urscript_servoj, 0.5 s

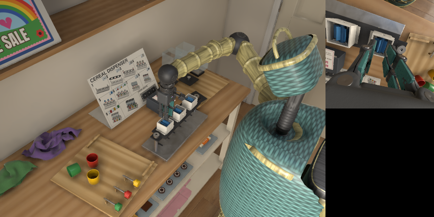R joints 95 45 92 126 96 93 -99, 568 -99 221, 0 -1 -100, 0 100 -1, 26. Torso joints 693. Base. Camera -26 795 1229, 42 -61 -67, -81 -59 3
servoj([1.6624, 0.7899, 1.6087, 2.2068, 1.6816, 1.6242, -1.7255])
rq_move(195)
set_torso([0.693])
set_base([0.000, 0.000, 0.0000])

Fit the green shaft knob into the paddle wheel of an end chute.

servoj([1.6647, 0.7906, 1.6100, 2.2148, 1.6821, 1.6251, -1.7183])
set_base([-0.038, 0.000, -0.0002])
